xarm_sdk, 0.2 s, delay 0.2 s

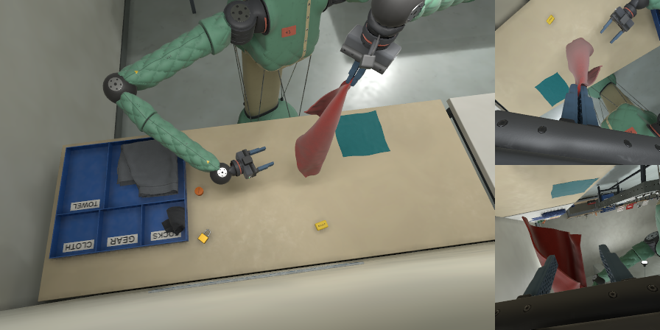R 573 -375 233, 4 99 -14, -100 4 0, 66. L 652 -190 692, 0 -6 -100, -91 -41 2, 3. Base. Camera 942 -627 1237, -34 15 -93, 45 89 -2
right.set_servo_cartesian([573.2, -374.9, 233.2, -179.6, 81.7, -91.9])
right.set_gripper_position(509)
left.set_servo_cartesian([652.4, -189.5, 691.6, 178.8, -3.0, -65.7])
left.set_gripper_position(21)
base.move(0.0, 0.0, 0.0)

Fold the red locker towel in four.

right.set_servo_cartesian([572.7, -374.4, 233.7, -179.4, 81.7, -91.7])
left.set_servo_cartesian([650.2, -190.4, 691.8, 179.2, -3.3, -67.6])
left.set_gripper_position(0)
